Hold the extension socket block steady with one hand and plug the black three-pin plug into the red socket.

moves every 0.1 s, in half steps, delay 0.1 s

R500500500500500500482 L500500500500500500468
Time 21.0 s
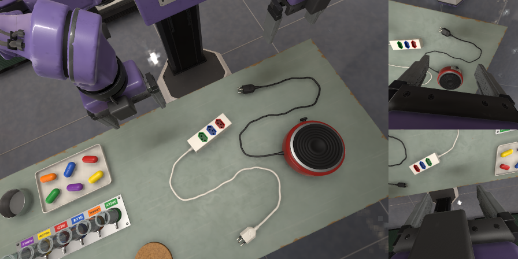C574 R461605286500600500408500460094e397584329 L543607333500600500591500540094e563555414

R502504501501496498500 L500504500500504500500
R506512500504488495500 L498512499500512500500
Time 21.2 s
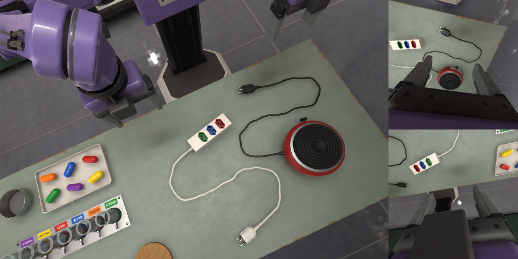C574 R461605286500600500408500460076e397584329 L543607333500600500591500540068e563555414

R515528501506470489500 L497528501499528502500
R523548500511452483500 L496548500499546504500
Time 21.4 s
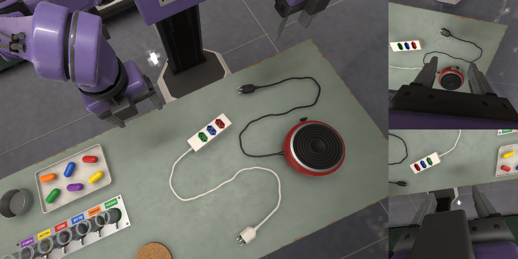C574 R462606286502600502411503454076e397586328 L542608333499600500594501534062e564556414

R534570500512434474500 L495570502498562506500
R545588500513422466500 L491590501498576506500e557548485
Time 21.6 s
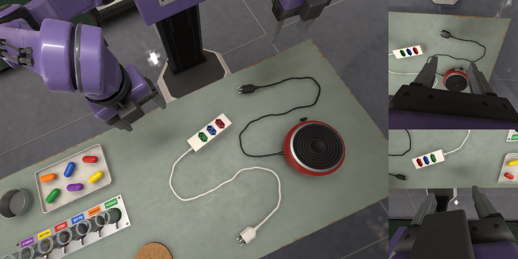C574 R464612286508599506422510439076e396590327 L542614333498600499598502518062e568558413

R551600502509414459500 L491606501498584506500e563558479
R552606502507412453500 L489616502496588505500e562566476
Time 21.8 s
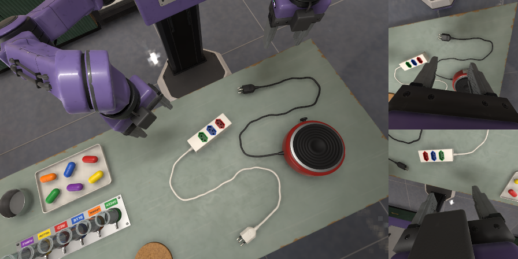C574 R467618286515598511435518426076e396593326 L541620333497600499600503500062e570560413

R553608500502412449500 L489618502493588506500e558568477
R553608500498414448500 L488620504493588506500e551574476
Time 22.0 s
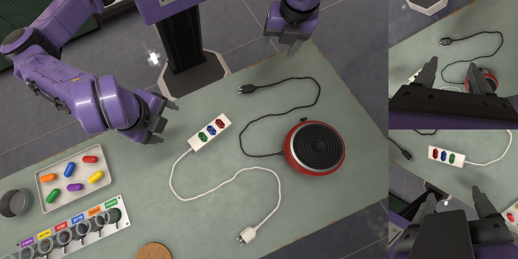C574 R473629286527594520467528410076e395604324 L540633333494600499594505467062e578568409

R553606500493416444500 L490618503493588506500e548576475
R553606500489418443500 L490620503492586505500e541580475
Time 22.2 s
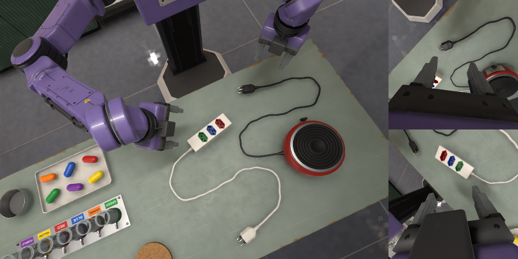C574 R477639286535590527496530405076e395610323 L539643334493600499582506443062e582575407

R551604500486422439500 L489614502492586505500e538578478
R546602502482426438500 L488610504490586505500e531578480
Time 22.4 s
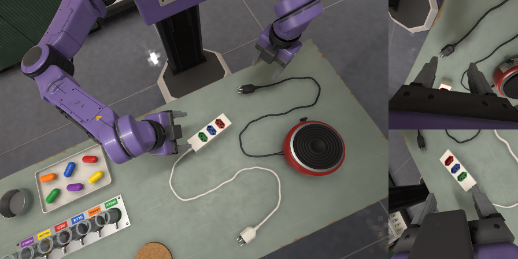C574 R481646286541585532517527405076e395613323 L539651334491600499570505428062e584578406

R538592501481438442500 L489598502490584505500e526574482
R527586502484450451500 L489592502490576505500
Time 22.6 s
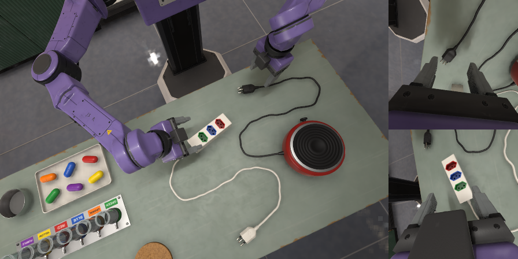C574 R485654286549579538542517411076e397619322 L538660334489599499549504413062e587585404

R519568501487468465500 L491572501492560504500
R508548501492482480500 L493550502494542504500
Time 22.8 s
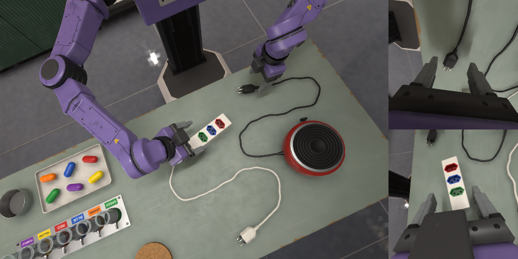C574 R488663287554572542558504419076e398626323 L536670334487599499524502403062e589594402

R504524500 L496526500495524502500
R500508500499498497500
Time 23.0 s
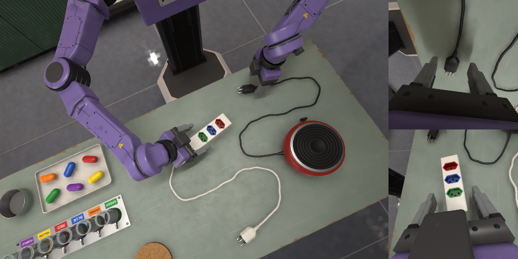C574 R488666286556571543561500420076e398628323 L536673334486599498514500401062e589596401

L499502502498504499500
hold
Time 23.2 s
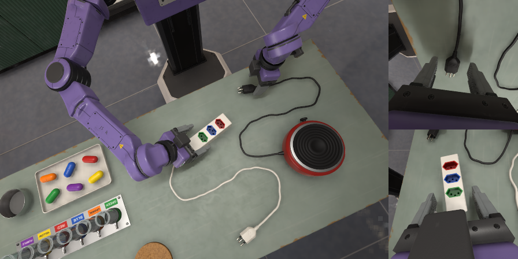C574 R488666286556571543561500420076e399628323 L536673334486599498513500401062e590596402

hold
R500502500 L500500500
R503510503 L500506500
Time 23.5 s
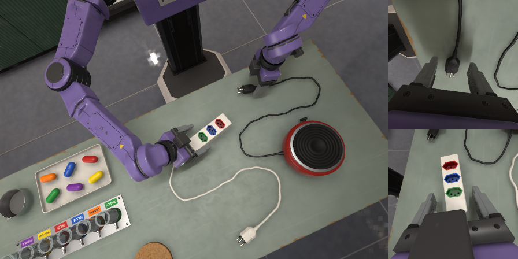C574 R488666286556571543561500420076e399628323 L536673334486599498512500401062e590596402

R507520505 L499516497
R512536509 L496530499
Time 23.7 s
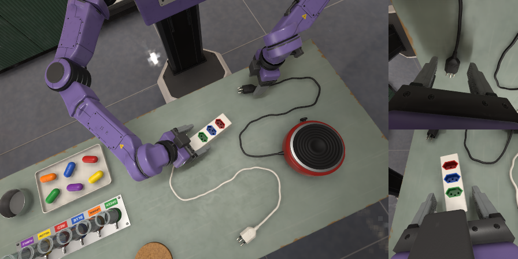C574 R488667287556571543561500420076e399628323 L536674334486599498513500401062e590596401

R515548510 L494540498
R515548512 L494538500
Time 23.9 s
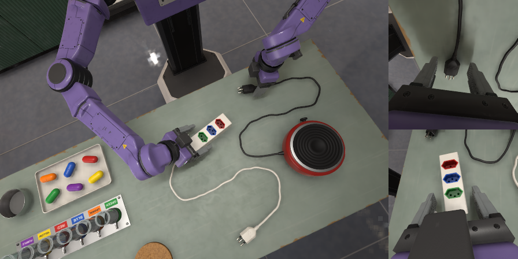C574 R490671288556571543561500421076e399630323 L535677334486599498513500401062e589598400

R512538509 L496528499
R507520505 L498514499e501516496
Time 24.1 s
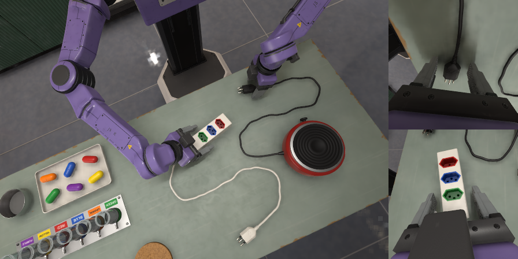C574 R491675288556571543561500421076e400632323 L535680334486599498513500401062e589599399

L500506500e504510501
hold
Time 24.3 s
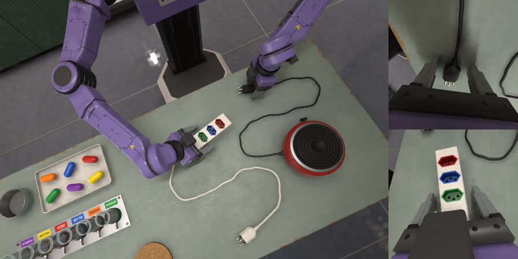C574 R491676289556571543561500420076e400632323 L535681334486599498513500401062e589600399

R499500502500500500460 L500500500500500500460
R499500502500500500460 L500500500500500500460
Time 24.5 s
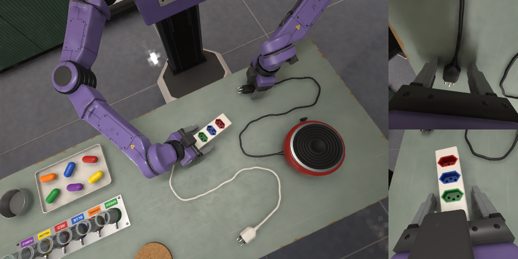C574 R491676289556571543561500420076e400632323 L535681334486599498513500401062e589600399

R500500500500500500460 L500500500500500500460
R500500500500500500490 L500500500500500500466
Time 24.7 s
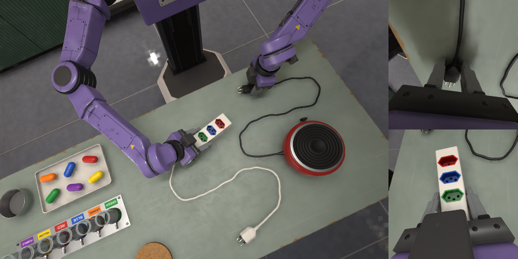C574 R491676289556571543561500420052e400632324 L535681334486599498513500401034e589600399

R500500500500500500490
R500500500500500500490
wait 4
L498488499
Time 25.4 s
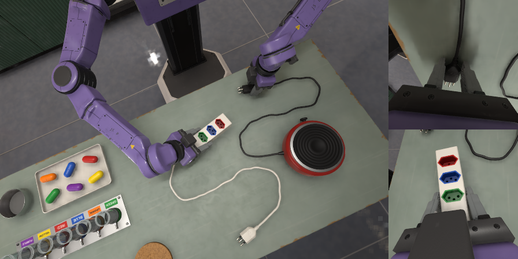C574 R491676289556571543561500420052e400632323 L535681334486599498513500401034e589600399

L496472500501496503500
L479450505505488510500
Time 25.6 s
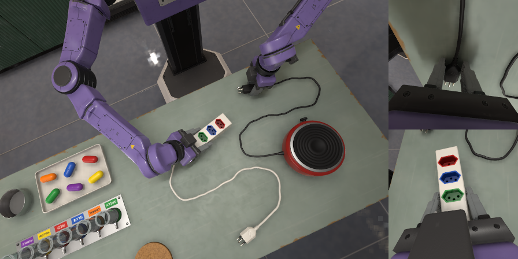C574 R491676289556571543561500420052e400632323 L535680334486599498513500401034e589600399

L462436510511476521500
L438434513519460535500
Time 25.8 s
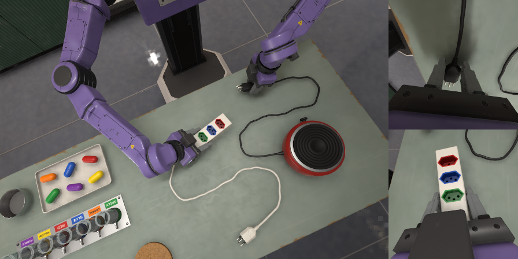C574 R491676289556571543561500420052e400632323 L532674334481598499519503402034e589597400

L418444514529446547500e503504503
L406458512537434554500e504518500
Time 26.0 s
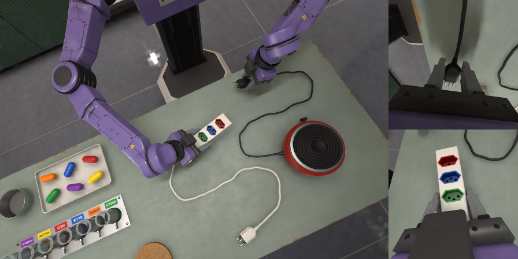C574 R491676289556571543561500420052e400632323 L526669336469595503532513406034e589596401

L402468506542428558500e506530496
L407468498547426558500e506532496
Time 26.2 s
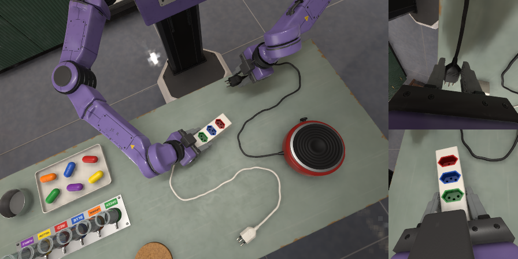C574 R491676289556571543561500420052e400632323 L517666337453588506547530417034e589598400

L412466491549426557500
L421460483555426554500
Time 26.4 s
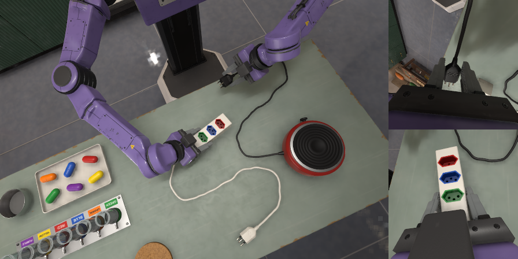C574 R491676289556571543561500420052e400632323 L510663336438578506556550434034e590601400

L430456476559428554500
L440454467563428553500
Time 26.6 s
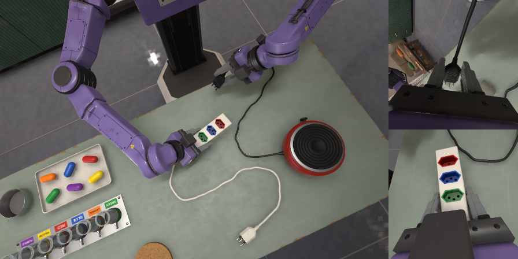C574 R491676289556571543561500420052e400632323 L505661335428570504559564451034e590602400

L449454460566430552500
L460456451569432551500
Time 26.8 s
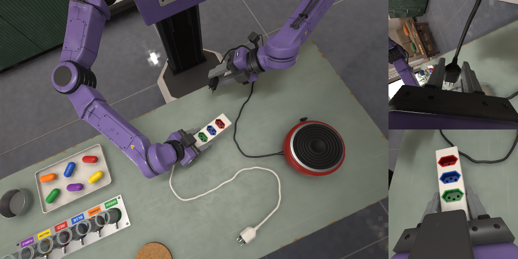C574 R491676289556571543561500420052e400632323 L498655331416554499554583484034e590605399

L471458447571432550500e504536500
L482464440575434551500e506536502
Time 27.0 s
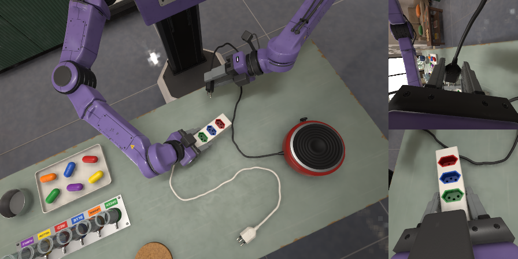C574 R491676289556571543561500420052e400632323 L495652327410542492542590511034e590607398

L491468437577436552500
L501476434579438553500
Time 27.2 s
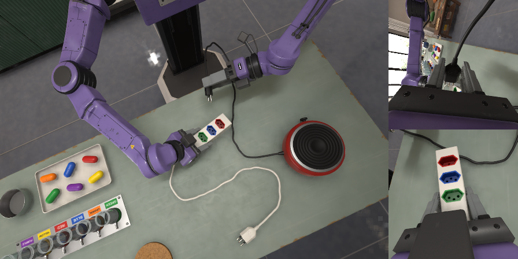C574 R491676289556571543561500420052e400632323 L494649323407534485528590532034e590609399

L508484433579440551500
L517494432581442551500
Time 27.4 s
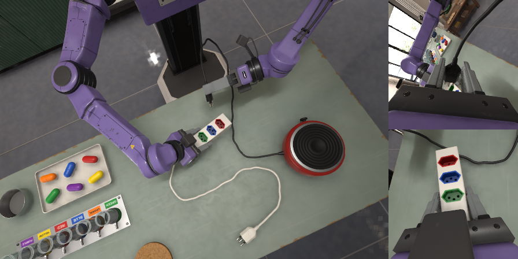C574 R491676289556571543561500420052e400632323 L495647316407523472501579561034e590612398

L524502430583444552500
L531514433583444552500
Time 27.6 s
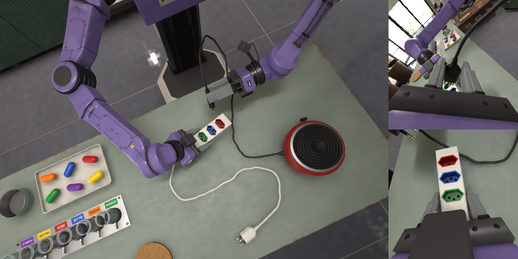C574 R491676289556571543561500420052e400632323 L496647311408518465485566573034e590613398

L534528438581446551500
L534542449573454546500
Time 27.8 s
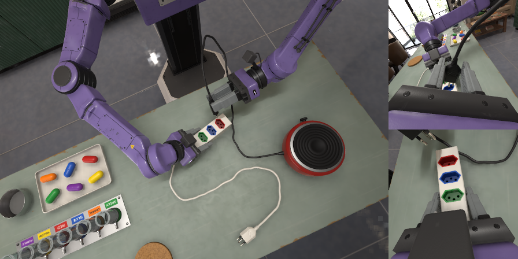C574 R491676289556571543561500420052e400632323 L498648305412514454464543583034e590615398

L530550460560462539500
L521544472541474528500
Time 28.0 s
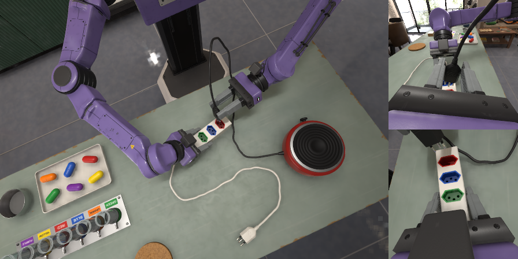C574 R491676289556571543561500420052e400632323 L501651301417513446448518583034e590617398

L512532485526484516500
L507516494
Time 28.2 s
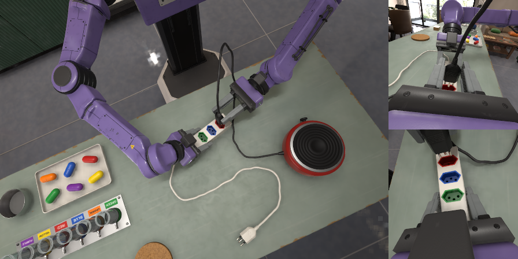C574 R491676289556571543561500420052e400632323 L503655299420513441441504581034e590620398

hold
L500502500
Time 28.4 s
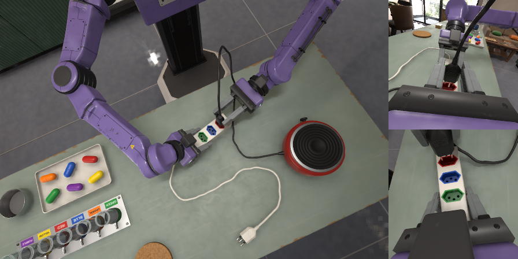C574 R491676289556571543561500420052e400632323 L503656298421514440439500580034e589621398

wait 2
L500502500501500503500
L500506500501498503500
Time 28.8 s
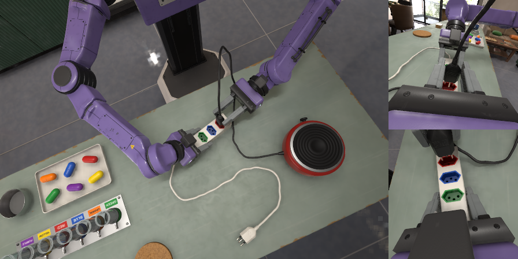C574 R491676289556571543561500420052e400632323 L503657298421514440439500580034e589622398

L501510498
L501512498501496503500
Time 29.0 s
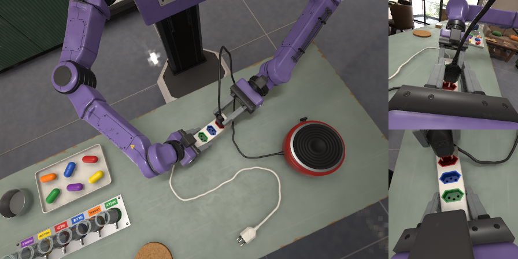C574 R491676289556571543561500420052e400632323 L503657298421514440439499579034e589623398

L501512498
L500512500
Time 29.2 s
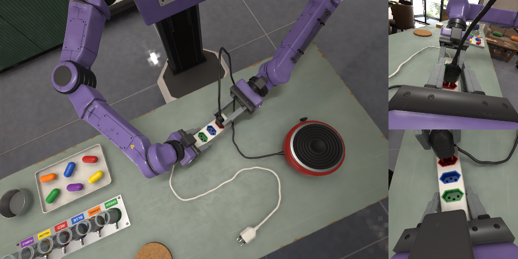C574 R491676289556571543561500420052e400632323 L503658298422514439438499579034e589624398

L500512500
L500512500
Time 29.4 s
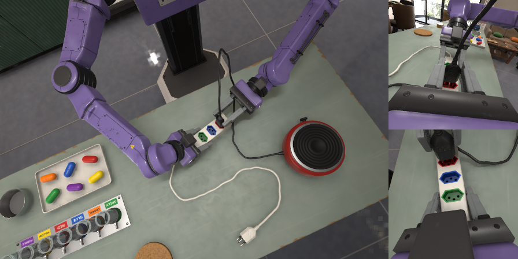C574 R491676289556571543561500420052e400632323 L503659298422513439438498578034e589625398

L500512500
L500514500
